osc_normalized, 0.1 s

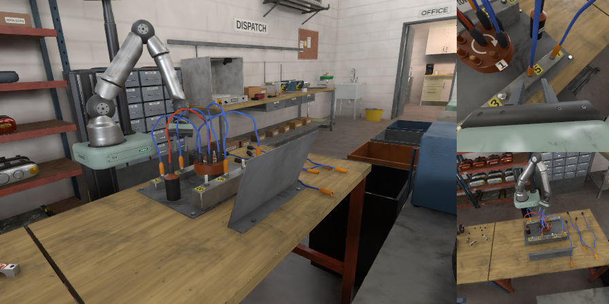R 310 201 123, 44 -45 -78, -59 -80 13, 35. Base. Camera 1250 -479 444, -66 69 -29, 73 68 -5

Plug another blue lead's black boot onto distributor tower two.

[-0.020, 0.000, 0.019, 0.001, 0.094, 0.020, 0.36, 0.000, 0.000, 0.000]
